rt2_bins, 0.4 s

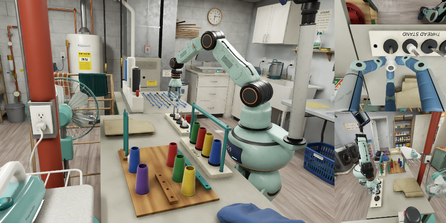R 223 -541 152, 0 1 -100, 48 88 0, 20, tips 0 -17 146, 17 10 146, -15 9 146. Base. Camera 683 919 525, -26 -92 -29, -97 25 5

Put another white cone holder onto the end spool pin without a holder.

0 128 129 119 128 128 128 245 128 128 128 128 128 128 128 128 128 128 128 128
